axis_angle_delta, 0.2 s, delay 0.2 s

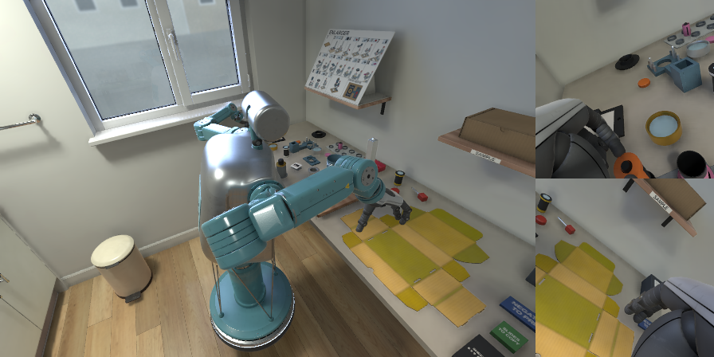R 382 -385 1042, 0 0 -100, 100 0 0, 96, tips 15 -12 123, 21 106 124, 4 106 125. L 227 685 859, 10 -27 -96, -94 -34 0, 13, tips 17 -28 106, 17 -66 108, 6 -44 63. Base. Camera 20 -790 1541, 15 81 -57, 97 -24 -9

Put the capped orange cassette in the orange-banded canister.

right position: 0.0 0.0 0.0
left position: 0.1 0.0 -1.8; gripper: 0.0; thumb: 0.0 -0.5 -0.3; index: 0.1 0.7 -0.3; middle: 0.0 0.0 0.0
base: 0.0 0.0 0.0
